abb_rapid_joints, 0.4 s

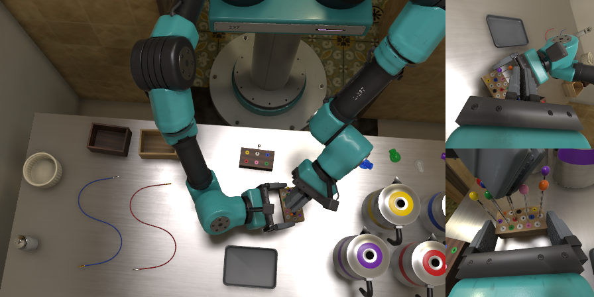R joints 5 64 87 -126 -64 -145, 691 -21 33, -18 92 -34, 98 19 0, 90. L joints -17 46 112 -30 -23 -158, 696 -11 119, 57 -60 -56, -47 -80 38, 6. Camera 877 -163 1230, -27 -2 -96, -4 100 -1
T_ROB_R: MoveAbsJ [5.3,64.2,86.8,-125.9,-64.1,-144.7], vmax, fine, tool0;
T_ROB_R: g_MoveTo 89.6;
T_ROB_L: MoveAbsJ [-16.7,46.3,111.8,-29.6,-22.7,-157.6], vmax, fine, tool0;
T_ROB_L: g_MoveTo 6.2;

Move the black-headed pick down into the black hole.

T_ROB_R: g_MoveTo 82.0;
T_ROB_L: MoveAbsJ [-17.1,44.7,112.1,-30.5,-21.4,-156.2], vmax, fine, tool0;
T_ROB_L: g_MoveTo 4.3;
